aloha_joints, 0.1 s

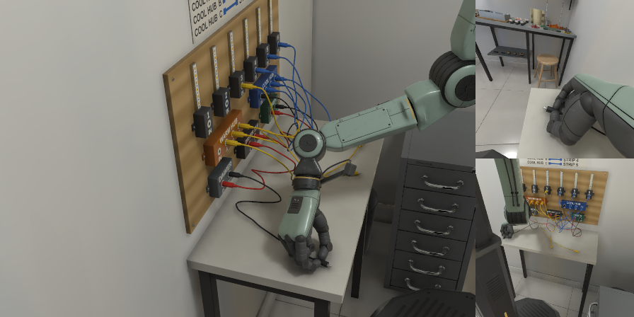R joints -46 4 69 44 -67 -53, 230 384 -1, -41 -4 -91, -3 100 -3, 0, tips 23 44 128, 25 68 130, 8 52 80, -14 49 71. Torso joints 781. Base. Camera -223 1052 780, 61 -59 -53, -72 -69 -6
[-0.797, 0.067, 1.198, 0.773, -1.177, -0.932, 0.00, 0.023, 0.044, 0.128, 0.025, 0.068, 0.130, 0.008, 0.052, 0.080, -0.014, 0.049, 0.071, 0.781, 0.000, 0.000, 0.000]

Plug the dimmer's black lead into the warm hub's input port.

[-0.796, 0.061, 1.222, 0.768, -1.190, -0.919, 0.00, 0.024, 0.051, 0.124, 0.026, 0.060, 0.126, 0.008, 0.053, 0.077, -0.014, 0.050, 0.068, 0.781, 0.000, 0.000, 0.000]
